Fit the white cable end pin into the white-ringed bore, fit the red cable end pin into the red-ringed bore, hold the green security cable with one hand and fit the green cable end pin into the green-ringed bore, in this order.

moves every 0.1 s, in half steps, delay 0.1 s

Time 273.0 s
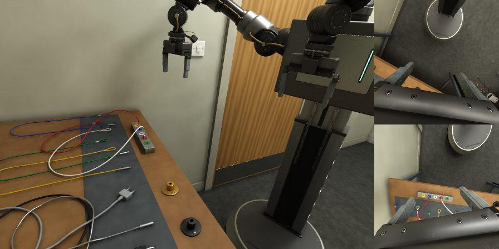C525 R489547473500600500575500433110e515461526 L587544400500600500575500434110e620451352

hold
B503500506
B510500521
R499500496 L500500497 B518501538
B523501549
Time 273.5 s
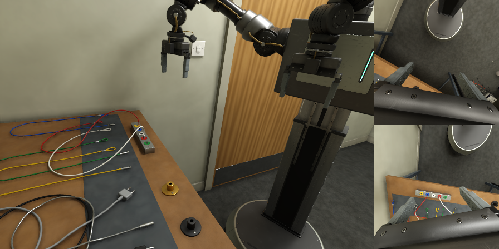C525 R487546467500600499577500436110e512461523 L587543397500600499577500436110e621451350

B522501546
B516501533
B509500516
R506496514 B511500502
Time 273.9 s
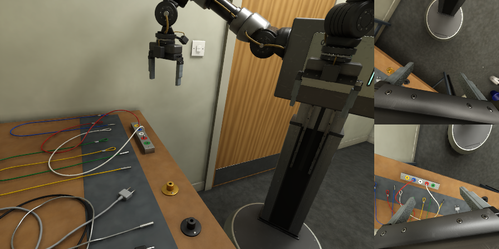C525 R481547439500600501584500446110e499460498 L589544381500600501584500446110e629451341

B522500498
B538500499
B550500500
B559500500
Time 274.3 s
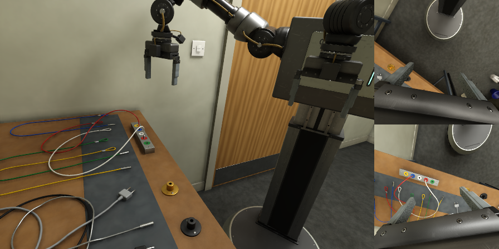C525 R476546434500600499584500445110e495461491 L584543376500600499584500445110e625451334

B563500500
B562500500
B558500500
B548500500
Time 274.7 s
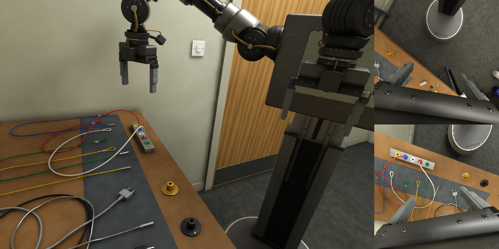C525 R461547410500600500584500445110e481460470 L569544353500600500584500446110e611451313

B537500500
B523500500
B509500498
B502500493
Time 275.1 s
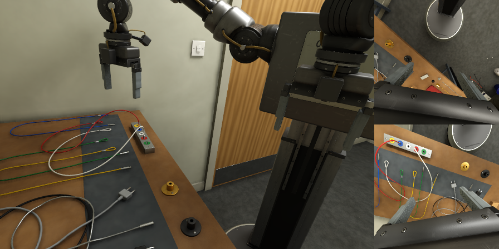C525 R453547398500600501584500445110e472460457 L561544340500600501584500446110e603451300

B500500483
B501500472
R496504499 B502500462
L496502499 B504500453
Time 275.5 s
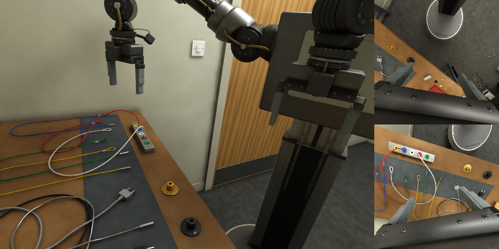C525 R454546408500600500581500441110e474460462 L559544344500600500581500441110e598451300

R500500503 B504500443
R503498506 B505500436
L501498504 B505500429
B505500424
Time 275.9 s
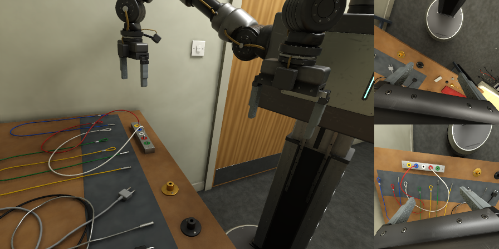C525 R456547433500600500570500428110e484461482 L548544353500600500570500428110e581451302

B506500419
B506500417
R501498501 L500500500 B506500414
B506499416
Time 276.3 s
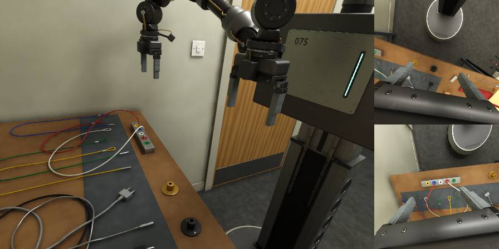C525 R465547466500600500551500414110e503461507 L536544367500600500551500414110e557451310

B507500416
B506500418
B506500421
B506500426
